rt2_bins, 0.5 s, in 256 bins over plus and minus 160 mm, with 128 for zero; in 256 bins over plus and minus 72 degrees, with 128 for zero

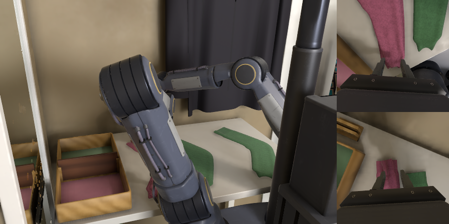R 553 183 67, 33 18 -93, 48 -88 0, 42. L 256 209 57, 0 0 -100, -62 -78 0, 43. Base. Camera -502 424 580, 88 -28 -38, -30 -95 1

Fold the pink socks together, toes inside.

0 127 24 131 128 128 127 158 120 131 136 128 127 54 155 128 128 128
